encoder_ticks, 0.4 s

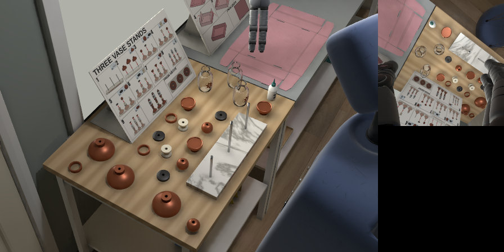R joints 134 51 -132 111 -77 23 4, 698 -404 365, -1 0 -100, -74 68 1, 152, tips 0 -92 177, 15 90 178, -15 90 178. Torso joints 772. Base. Camera -178 660 1399, 50 -45 -74, -66 -75 1
3576,2632,548,3306,1177,2304,2099,152,0,-92,177,15,90,178,-15,90,178,772,0,0,2048

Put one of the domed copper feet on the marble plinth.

3521,2561,576,3310,1228,2295,2187,127,0,-75,176,15,72,178,-15,72,178,770,0,0,2048
